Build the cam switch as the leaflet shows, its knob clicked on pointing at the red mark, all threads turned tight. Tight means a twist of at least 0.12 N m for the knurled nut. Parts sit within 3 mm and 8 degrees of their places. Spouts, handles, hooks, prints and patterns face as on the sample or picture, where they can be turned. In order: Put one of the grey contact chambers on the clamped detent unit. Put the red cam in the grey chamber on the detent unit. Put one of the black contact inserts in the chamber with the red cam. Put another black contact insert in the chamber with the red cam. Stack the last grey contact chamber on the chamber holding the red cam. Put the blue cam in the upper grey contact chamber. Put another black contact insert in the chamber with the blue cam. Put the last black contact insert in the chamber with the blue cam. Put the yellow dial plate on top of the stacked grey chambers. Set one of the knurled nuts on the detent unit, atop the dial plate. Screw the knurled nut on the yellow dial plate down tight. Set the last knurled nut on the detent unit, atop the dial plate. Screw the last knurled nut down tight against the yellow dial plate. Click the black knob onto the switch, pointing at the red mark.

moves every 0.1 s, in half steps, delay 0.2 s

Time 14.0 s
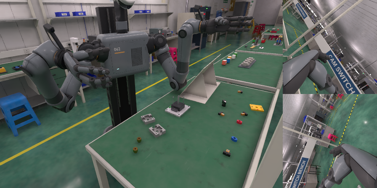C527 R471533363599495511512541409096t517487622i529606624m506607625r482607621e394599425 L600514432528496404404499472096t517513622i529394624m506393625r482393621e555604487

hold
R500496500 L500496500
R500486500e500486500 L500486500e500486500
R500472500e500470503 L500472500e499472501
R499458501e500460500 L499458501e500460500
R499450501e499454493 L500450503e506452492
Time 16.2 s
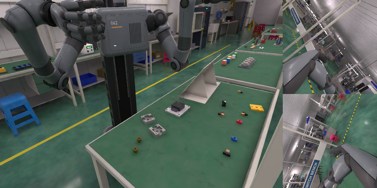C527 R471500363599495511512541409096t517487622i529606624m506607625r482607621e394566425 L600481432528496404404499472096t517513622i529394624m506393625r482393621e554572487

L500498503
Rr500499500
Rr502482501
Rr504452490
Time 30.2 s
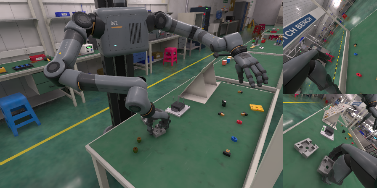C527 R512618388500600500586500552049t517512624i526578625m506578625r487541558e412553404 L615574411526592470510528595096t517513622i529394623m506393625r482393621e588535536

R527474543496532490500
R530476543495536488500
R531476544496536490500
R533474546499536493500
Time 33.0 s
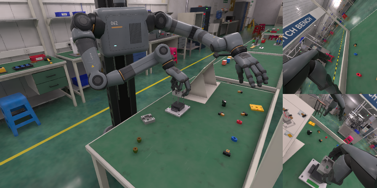C527 R544595432500600500574500433049t517512624i526578625m506578625r486542557e442575432 L615574411526592470510528595096t517513622i529394623m506393625r482393621e588535536

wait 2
R500500500
R500502500
R500504500
R500508500
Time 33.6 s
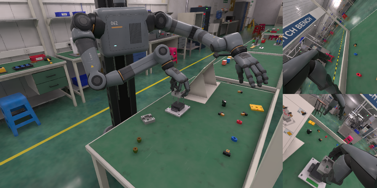C527 R544596432499600500574500433049t517512624i526578625m506578625r486542557e441575432 L615574411526592470510528595096t517513622i529394623m506393625r482393621e588535536

R500510500
R500512500
R500512500
R500510500
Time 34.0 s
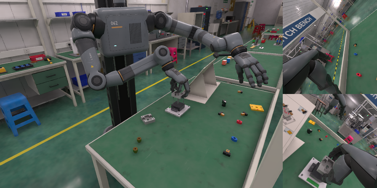C527 R544597432499600500574500433049t517512624i526578625m506578625r486542557e441575432 L615574411526592470510528595096t517513622i529394623m506393625r482393621e588535536

R500510500
R500510500
R499512499
R500500500500500500500
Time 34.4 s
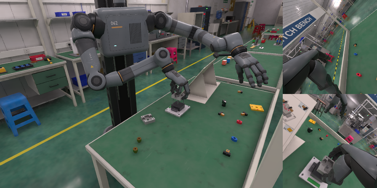C527 R544600432499600500574500433049t517512624i526578625m506578625r486542557e440576432 L615574411526592470510528595096t517513622i529394623m506393625r482393621e588535536

hold
hold
hold
hold
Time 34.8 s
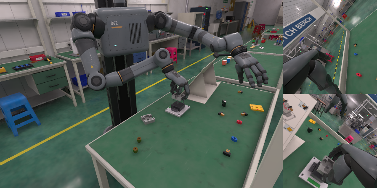C527 R544600432500600500574500433049t517512624i526578625m506578625r486542557e440576433 L615574411526592470510528595096t517513622i529394623m506393625r482393621e588535536

R500498500
hold
R499500499
R497502500
R499506501
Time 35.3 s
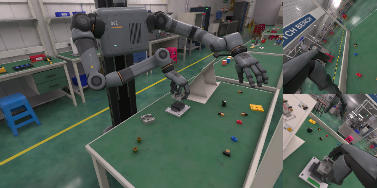C527 R544600432500600500574500433049t517512624i526578625m506578625r486542557e440576433 L615574411526592470510528595096t517513622i529394623m506393625r482393621e588535536

R500510500
R500512500
R500512500
R500510500
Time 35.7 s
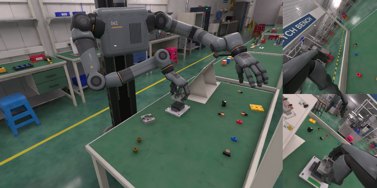C527 R544602432500600499574500433049t517512624i526578625m506578625r486542557e439576433 L615574411526592470510528595096t517513622i529394623m506393625r482393621e588535536

R500510500
R500510500
R500510500
R499512501
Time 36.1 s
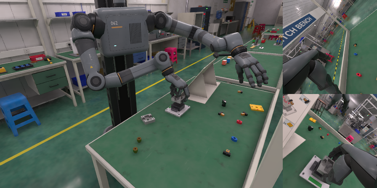C527 R544604432500600499574500433049t517512624i526578625m506578625r486542557e439576433 L615574411526592470510528595096t517513622i529394623m506393625r482393621e588535536

R499512501
R499510499
R499510499
R500510500
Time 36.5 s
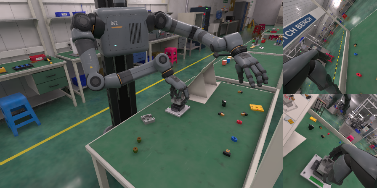C527 R544606432500600499574500433049t517512624i526578625m506578625r486542557e438577433 L615574411526592470510528595096t517513622i529394623m506393625r482393621e588535536

R500512500
R500510500
R500510500
R500510500
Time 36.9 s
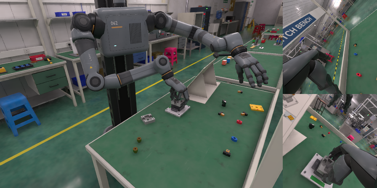C527 R544609432500600500574500433049t517512624i526578625m506578625r486542557e438577434 L615574411526592470510528595096t517513622i529394623m506393625r482393621e588535536

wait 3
Rt501510499i500495500m500495499
Rt500501500i500499500m500499500
Rt500499500i500501500m500501500
R500502500t500499500i500502500m500502500
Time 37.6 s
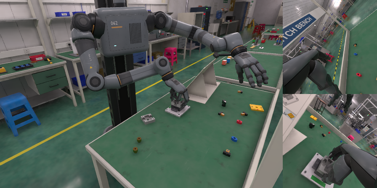C527 R544610432500600499574499433051t517511624i526579625m506578625r486542557e437577434 L615574411526592470510528595096t517513622i529394623m506393625r482393621e588535536

Rt500499500i500503500m500503500
Rt500498500i500503500m500503500
Rt500496500i500505500m500505500r500499504
Rt500497500r500499505
R499496501t500499500r500499505
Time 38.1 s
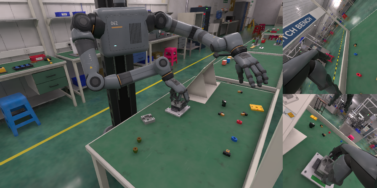C527 R544610432500600499574500433055t517509624i527581625m506581625r486542557e437577434 L615574411526592470510528595096t517513622i529394623m506393625r482393621e588535536

R499474501r500499506
R496450498500500497500t500501500r500499505
R485430492499504493500e494496487
R467422484498508489500r500500502
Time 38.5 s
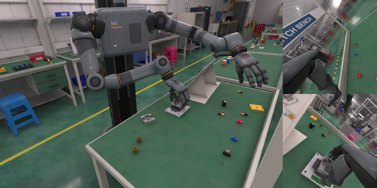C527 R544610432500600500574500433062t517507624i527585625m506585625r487541562e438577434 L615574411526592470510528595096t517513622i529394623m506393625r482393621e588535536

R442440474495516483500
R421468466494522478500
R409482461494524481500
R405484459495526486500e404500513
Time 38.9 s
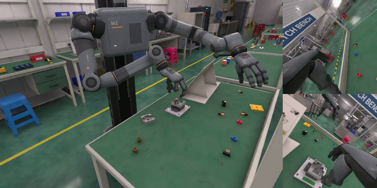C527 R537593428509600497569492428061t517508624i527585625m506585625r487540566e431577432 L616575411526592470510528595096t517513622i529394623m506393625r482393621e588535536

R406484458496528490500e411494512
R409484458496528493500e418490516
R414486461498526494500e427486520
R424488466497522497500
